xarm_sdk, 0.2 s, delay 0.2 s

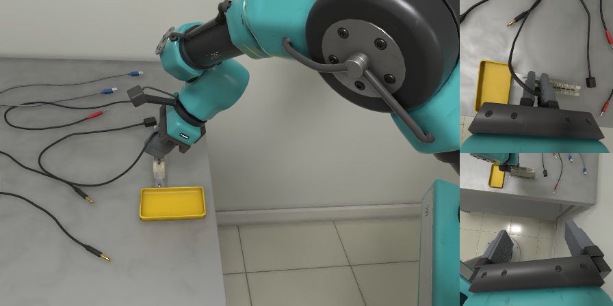R 505 -241 251, 56 40 -73, 69 -71 14, 94. L 704 34 72, 50 29 -82, 50 -87 0, 9. Camera 424 486 582, 20 -69 -70, -92 -38 11
right.set_servo_cartesian([504.9, -240.9, 250.8, 169.3, -42.3, 51.4])
right.set_gripper_position(850)
left.set_servo_cartesian([703.6, 34.4, 72.4, 180.0, -34.9, 30.0])
left.set_gripper_position(83)

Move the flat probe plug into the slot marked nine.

left.set_servo_cartesian([707.9, 27.0, 89.6, 180.0, -35.1, 30.0])
left.set_gripper_position(0)
